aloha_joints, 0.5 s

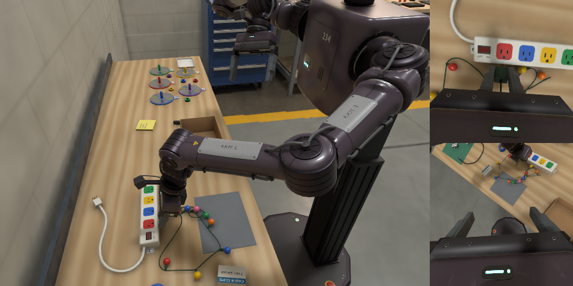R joints 92 43 -52 144 -84 10 -22, 322 -13 383, 26 52 -82, 65 -72 -25, 110. L joints 70 32 -86 72 -62 -24 123, 614 172 54, 30 0 -95, 0 -100 0, 25. Torso joints 829. Camera 557 710 729, -14 -78 -61, -98 18 0
[1.217, 0.558, -1.506, 1.259, -1.086, -0.426, 2.147, 0.23, 1.614, 0.749, -0.916, 2.520, -1.462, 0.176, -0.380, 1.00, 0.829]

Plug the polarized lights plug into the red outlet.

[1.210, 0.578, -1.512, 1.290, -1.013, -0.472, 2.128, 0.21, 1.614, 0.748, -0.916, 2.520, -1.462, 0.176, -0.381, 1.00, 0.829]
